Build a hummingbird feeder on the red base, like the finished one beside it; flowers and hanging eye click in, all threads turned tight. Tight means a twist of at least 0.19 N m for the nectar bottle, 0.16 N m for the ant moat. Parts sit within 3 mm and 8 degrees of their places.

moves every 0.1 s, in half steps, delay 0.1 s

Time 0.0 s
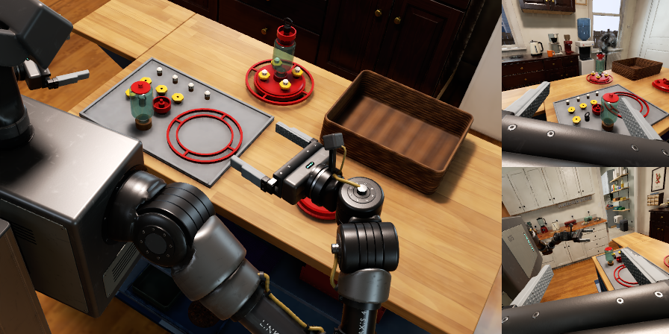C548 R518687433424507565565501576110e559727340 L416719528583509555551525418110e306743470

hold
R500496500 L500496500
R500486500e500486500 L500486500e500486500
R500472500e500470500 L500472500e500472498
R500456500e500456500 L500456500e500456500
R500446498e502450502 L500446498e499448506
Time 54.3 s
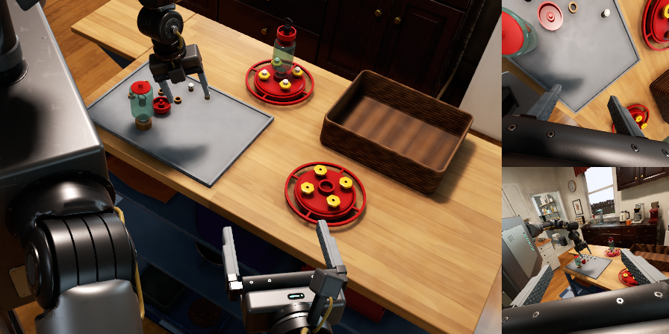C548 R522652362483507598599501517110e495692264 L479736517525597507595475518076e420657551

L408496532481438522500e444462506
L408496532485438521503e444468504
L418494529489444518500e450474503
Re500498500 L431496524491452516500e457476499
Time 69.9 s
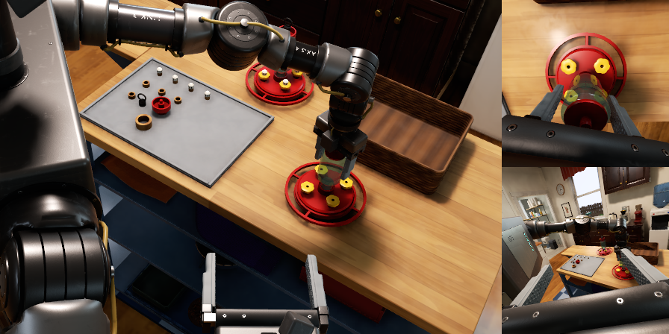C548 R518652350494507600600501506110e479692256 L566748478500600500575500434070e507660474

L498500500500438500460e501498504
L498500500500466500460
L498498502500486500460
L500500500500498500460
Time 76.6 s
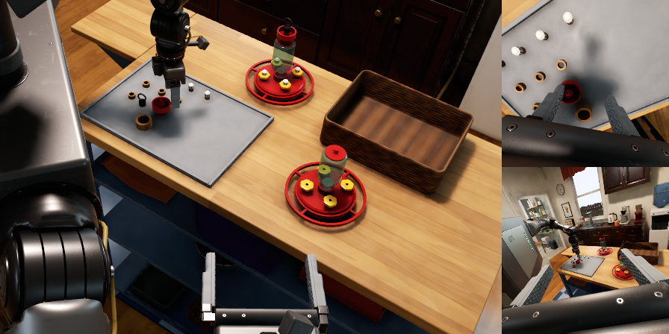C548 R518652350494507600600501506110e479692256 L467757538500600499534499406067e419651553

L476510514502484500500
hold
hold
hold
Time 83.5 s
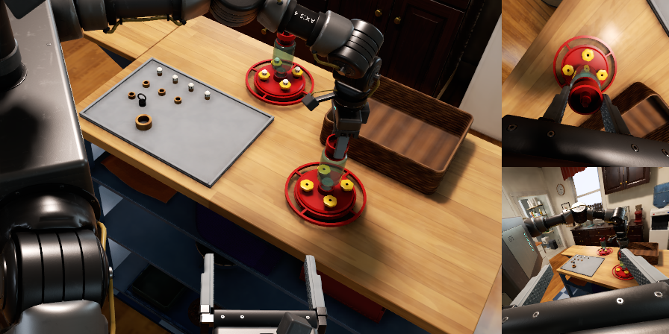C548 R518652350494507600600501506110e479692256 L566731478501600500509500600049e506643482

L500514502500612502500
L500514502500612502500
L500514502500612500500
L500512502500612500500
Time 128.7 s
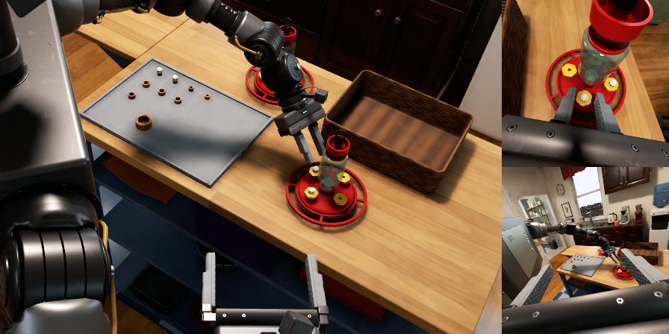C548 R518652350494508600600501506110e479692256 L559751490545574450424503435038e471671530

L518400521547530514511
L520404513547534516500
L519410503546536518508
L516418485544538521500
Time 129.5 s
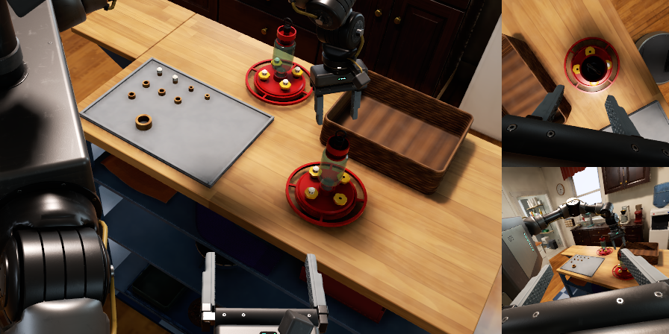C548 R518652350494508600600501506110e479692256 L565720487511599487402508481070e496632505

L507468446523524516500
L502482467514514510500
hold
hold
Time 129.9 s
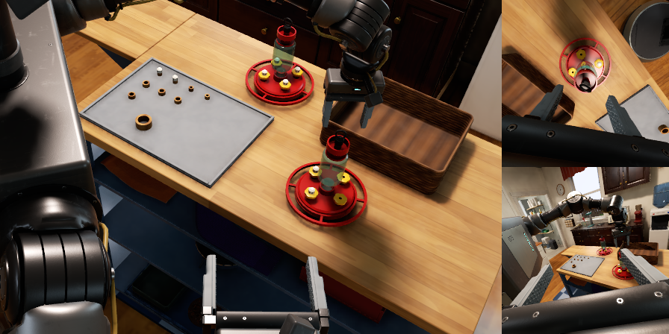C548 R518652350494507600600501506110e479692256 L566714478500600500400500496070e504627483

hold
hold
hold
hold
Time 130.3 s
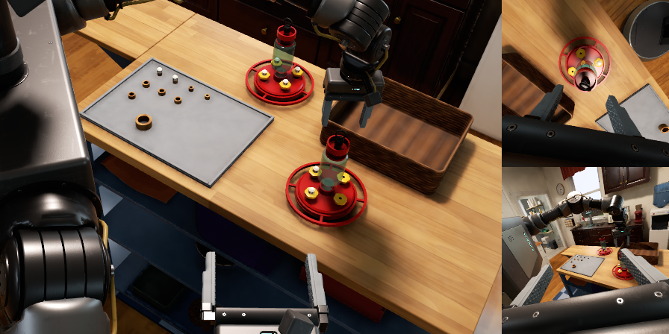C548 R518652351494508600600501506110e479692256 L566714478500600500400500496070e504627482

L500500498
hold
L500500500
hold
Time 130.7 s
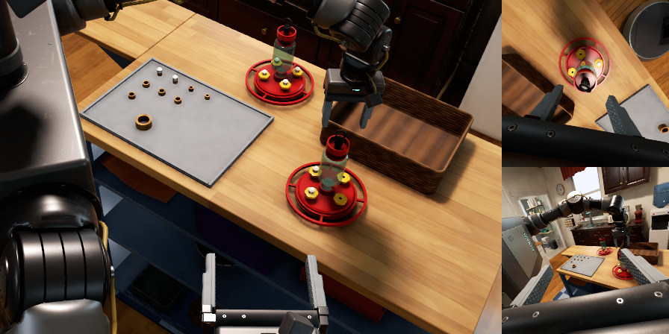C548 R518652350494507600600501506110e479692256 L566714478500600500400500496070e504627482

hold
hold
L500524500
L500548500500500502494
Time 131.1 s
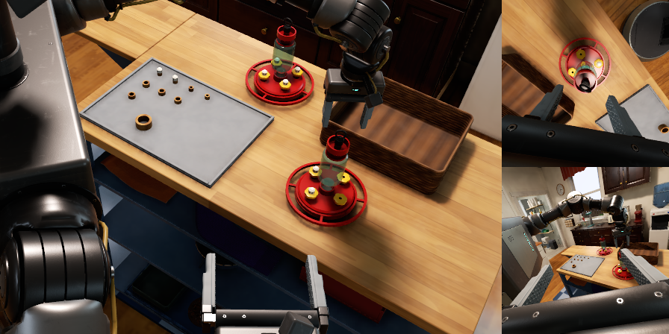C548 R518652350494507600600501506110e479692256 L566714478500600500400500496070e504627482

L500568500
L502568500500500500489
L502562500
L500548500
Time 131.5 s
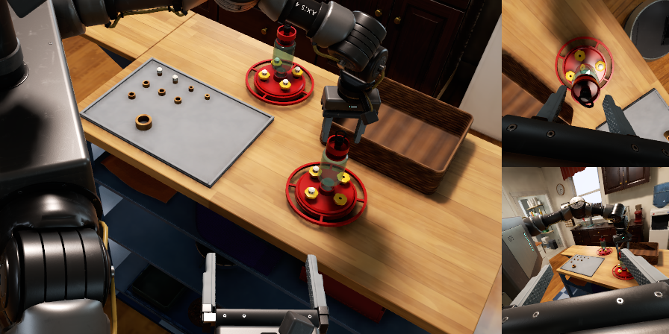C548 R518652350494507600600501506110e479692256 L566725478499600500400499496059e506635481

L498530500
L498514500
L498506502
hold
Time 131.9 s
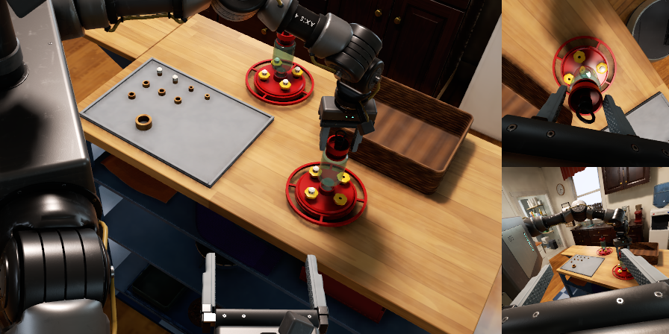C548 R518652350494507600600501506110e479692256 L566732477500600500400500496059e506640481

hold
L500498500500500500460
L500498500500500500460
L500500500500500500460
L500500500500500500460
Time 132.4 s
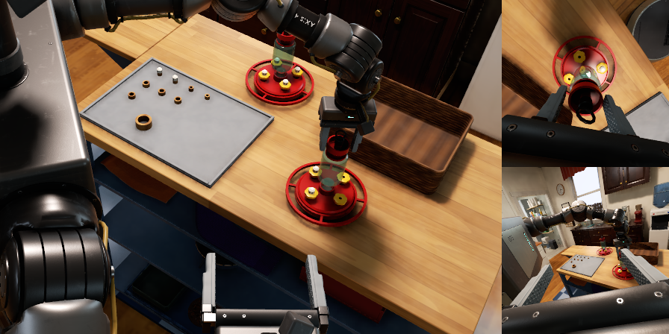C548 R518652350494507600600501506110e479692256 L566732478500600500400500496057e506640481

L500500500500500500490
L500500500500500500490
L500500500500500500490
L500496500
L500492500500498500500
L500490500
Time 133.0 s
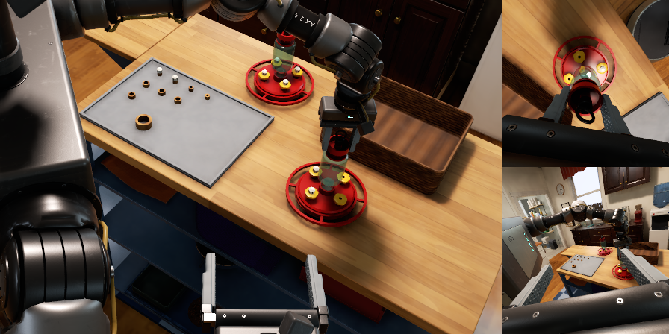C548 R518652350494507600600501506110e479692256 L566732478500600500400500496049e506640481

L500488500500498500500
hold
hold
L498496500
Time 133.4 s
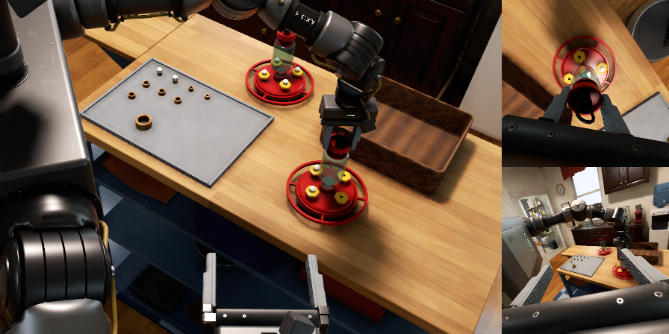C548 R518652350494507600600501506110e479692256 L566731478500600500400500495049e506639481

hold
L500496500
L500496500500498500500
L500496500500492500500
L498496500500486500500
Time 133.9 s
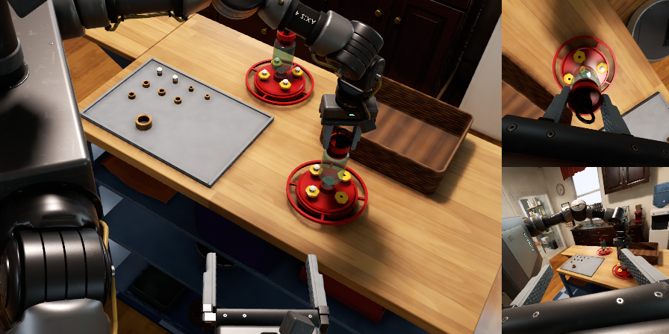C548 R518652350494507600600501506110e479692256 L566731478500600500400500494049e506639481

L498496498500476500500e500514500
L498496500500466500500
L498498500500460500500
L500496500500458500500
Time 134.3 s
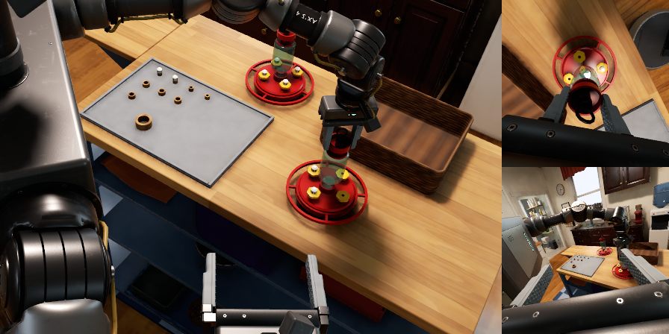C548 R518652350494507600600501506110e479692256 L566730477500600500402500480049e506641481

L500498498500460500500
L498496498500458500500
L498496500500458500500
L500496502502458500500
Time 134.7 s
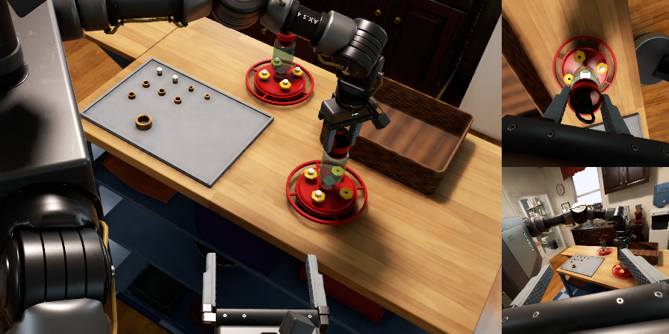C548 R518652350494507600600501506110e479692256 L566730477499600500411499454049e506643481

L500498500500460500500
L500498498500460500500
L498498500500460500500
L498498500500460500500
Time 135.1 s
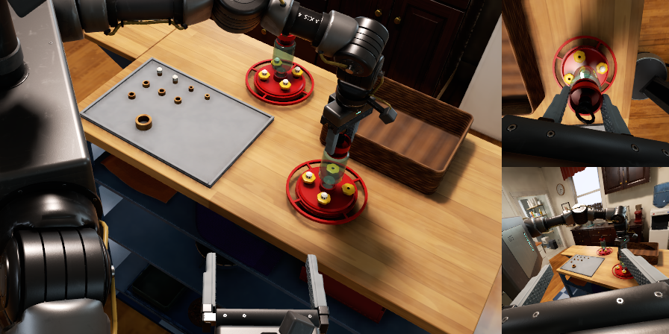C548 R518652350494507600600501506110e479692256 L567730478500600500428500431049e507645480

L500496500500458500500
L498496500500458500500
L500498498500460500500e500498498
L498498500500460500500
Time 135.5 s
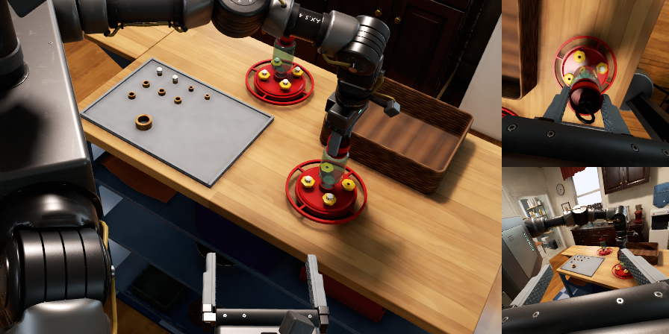C548 R518652350494507600600501506110e479692256 L566730478500600500450499414049e507646479

L498496500500460500500e499494504
L498496500500458500500
L500498500500460500500e500496500
L500498500500460500500
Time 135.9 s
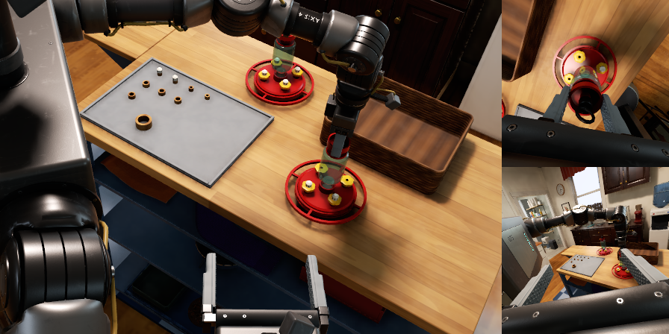C548 R518652350494507600600501506110e479692256 L566730478499600500475499403049e507646480

L500496500500460500500
L498496500500458500500e498500502
L498496498500458500500e499494504
L498498500502460500500
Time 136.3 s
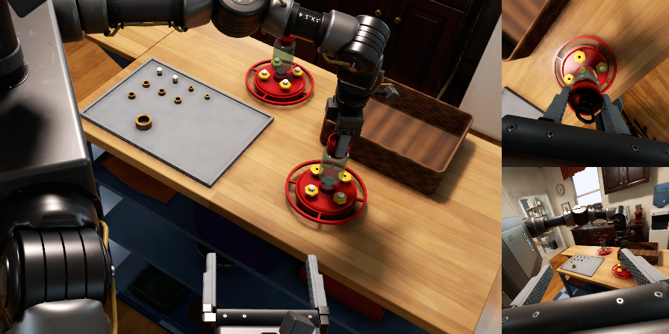C548 R518652350494507600600501506110e479692256 L566730478500600499503499400049e507646480

L500496500500460500500
L500498500500460500500e502498500
L500498500500460500500
L498498500500460500500
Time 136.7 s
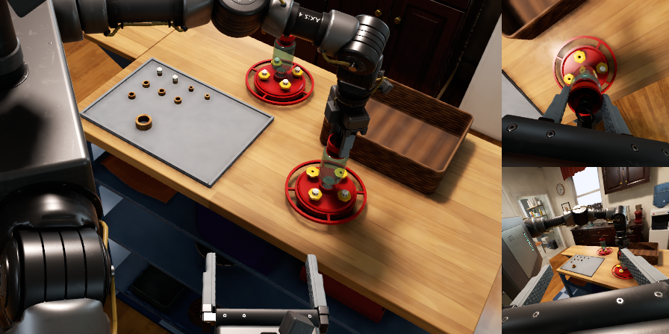C548 R518652350494507600600501506110e479692256 L566730478500600499527499404049e507646480

L498496498500458500500e500498502
L498496500500458500500
L500496500500460500500
L500498500500460500500e500496500
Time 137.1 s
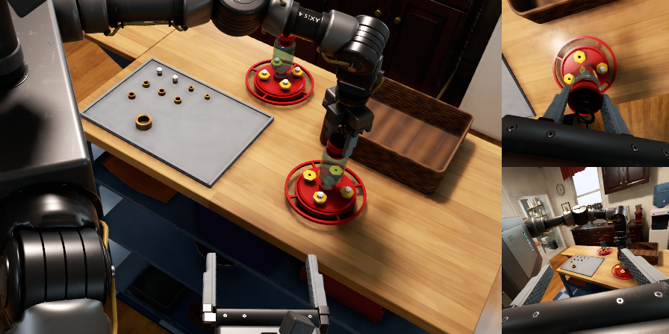C548 R518652350494507600600501506110e479692256 L566730478500600499555500417049e507646480

L500498498500460500500
L498498500500458500500
L498496500500458500500e498496502
L498496500500460500500
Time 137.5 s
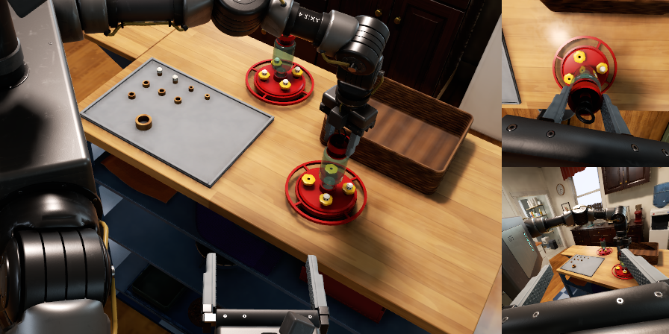C548 R518652350494507600600501506110e479692256 L567730477500600499576500435049e507646480

L498496500500460500500
L498498500500460500500e501498504
L500498500500458500500
L500496498500460500500
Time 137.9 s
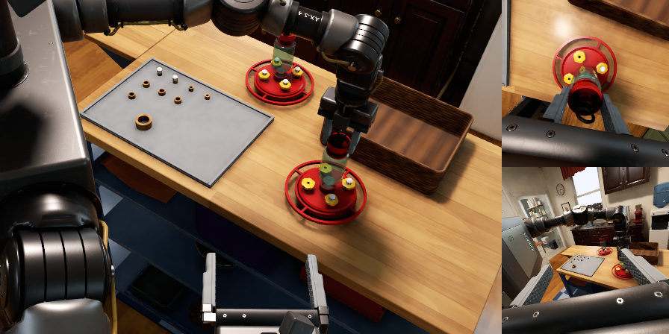C548 R518652350494507600600501506110e479692256 L566730478500600499591500458049e507646481

L500496500500460500500
L498498500500460500500e500500502
L498500500500458500500
L498500500500460500500e501496504
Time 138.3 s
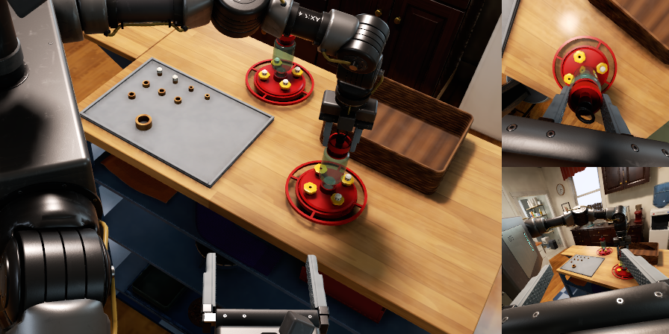C548 R518652350494507600600501506110e479692256 L567730478500600499599500484049e507646480

L498502500500468500500
L498502500500476500500
hold
L500498500
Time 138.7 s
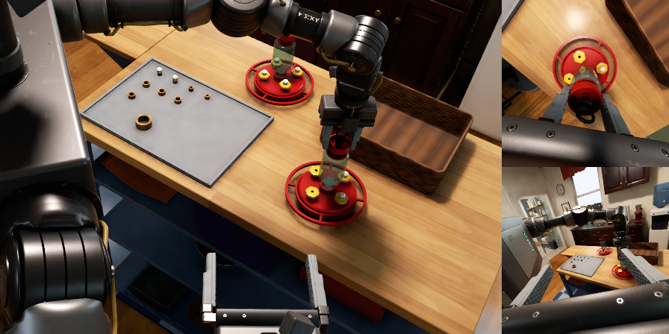C548 R518652350494507600600501506110e479692256 L566731478500600500600500505049e507647481

hold
L500496500500500500500
hold
hold
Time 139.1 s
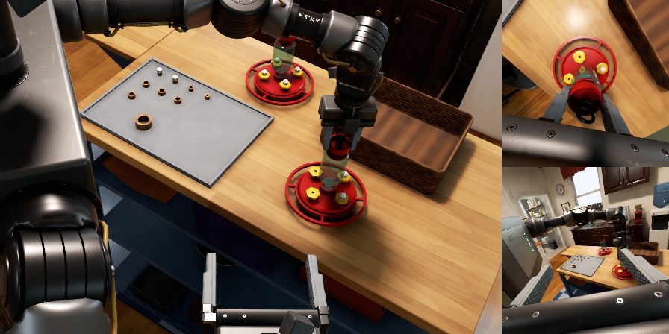C548 R518652350494507600600501506110e479692256 L567731478500600499600500509049e507647480

L498500500
L498502500
L498504500
L500502500
L500502500
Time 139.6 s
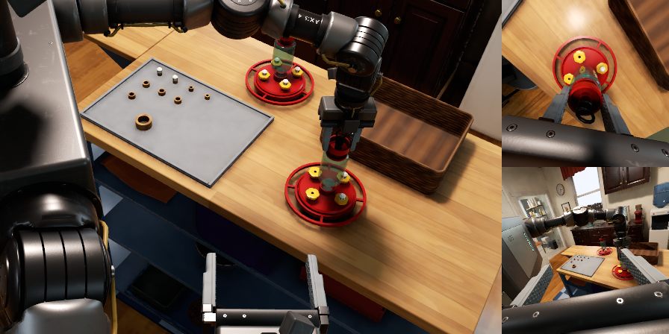C548 R518652350494507600600501506110e479692256 L566732478500600499600500509049e507647480

L500500498500500500515
L500502500
L500502500
hold
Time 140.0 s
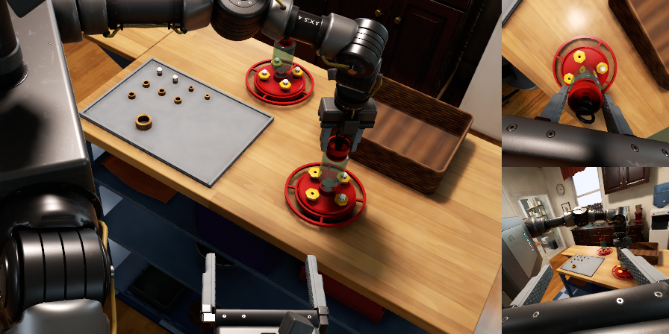C548 R518652350494507600600501506110e479692256 L566732477500600500600500509062e507648480

hold
L500484500
L500460500e498464511
L498428502502500500500e496434521
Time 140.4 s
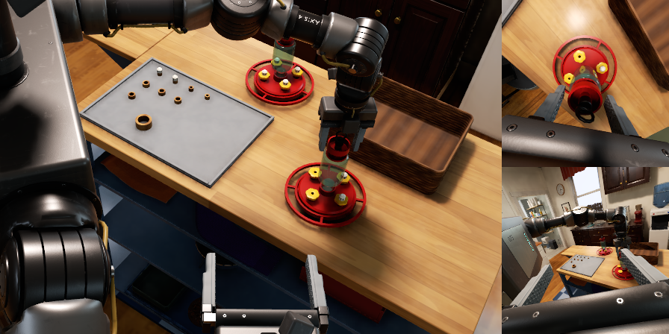C548 R518652350494507600600501506110e479692256 L567731477500600499600500509064e507647480

L495404509502500500496e490420522
L485412539505506495500e477422553
L468448583509514492492e458438597
L444490611514522489500
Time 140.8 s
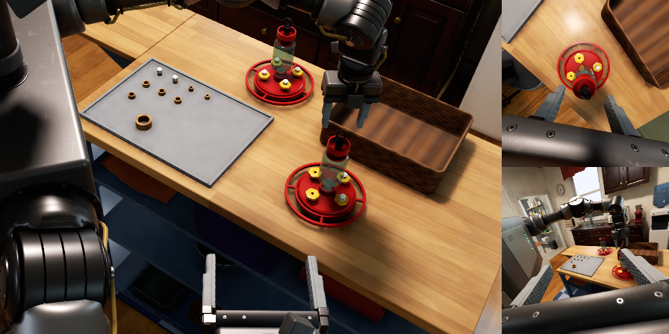C548 R518652350494507600600501506110e479692256 L565715482502600502600498506064e505634485

L427518616516524487489
L413536605516524487500
L404542592516524487497
L400544580518524489500
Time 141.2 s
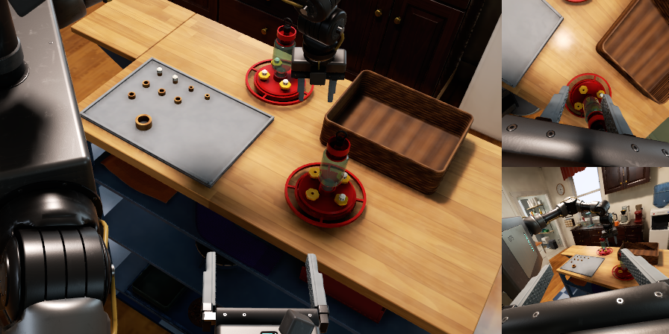C548 R518652351494508600600501506110e479692256 L551719503512599512599489490050e491628511

L398546577518522489496
L396548577519522491500e411514585
L394550577519522491497
L396550577521522492500
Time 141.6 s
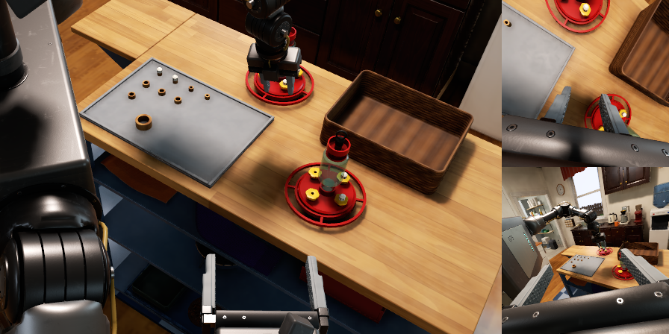C548 R518652350494507600600501506110e479692256 L534726516521596520596484476046e474631531

L396550577521522492497e391558574
L396548577521522492500e376562570
L396548577521520492497e367564562
L396546577523520494500e360562549
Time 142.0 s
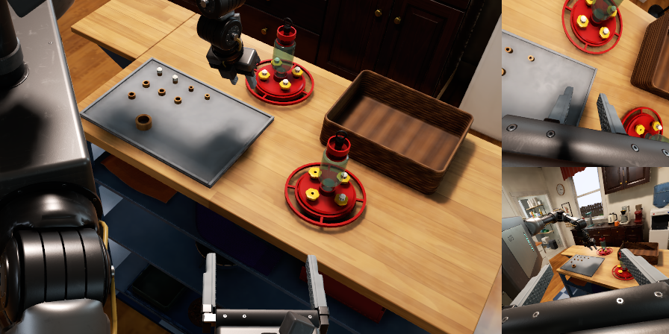C548 R518652350494507600600501506110e479692256 L511737533531590530589484458037e453640545

L396546577523520494497e348558537
L398546577523520494500e338550526
L395548575523520494497e330544513
L396548577523520494500
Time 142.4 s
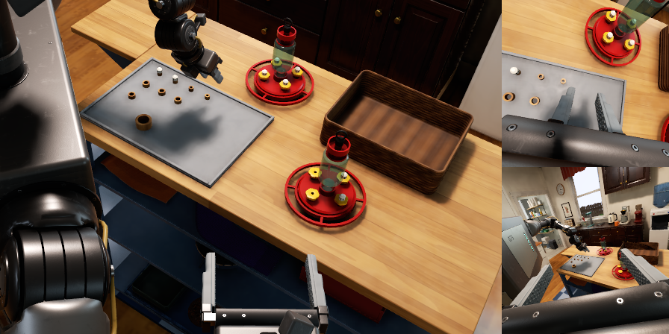C548 R518652350494507600600501506110e479692256 L492746548539583539582488444031e425651553

L396546577525518494500
L405540573523516494500
L418534563522516496497e424512485
L436528550518514497500e451512488
